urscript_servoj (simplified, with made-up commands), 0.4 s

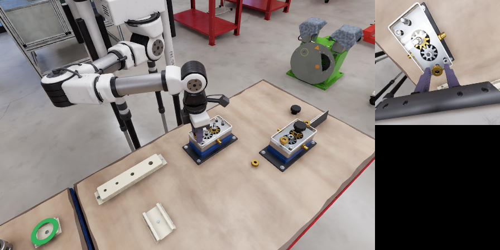R joints 71 94 -83 128 -81 93 -15, 608 -42 97, -1 1 -100, 96 -29 -1, 34. Torso joints 636. Base. Camera 988 -297 615, -60 35 -72, 57 82 -7
servoj([1.2428, 1.6480, -1.4497, 2.2418, -1.4224, 1.6173, -0.2656])
rq_move(177)
set_torso([0.636])
set_base([0.000, 0.000, 0.0000])

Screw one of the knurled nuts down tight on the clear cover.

servoj([1.2327, 1.6036, -1.4291, 2.2420, -1.4483, 1.6667, -1.2682])
set_base([0.000, 0.000, 0.0001])
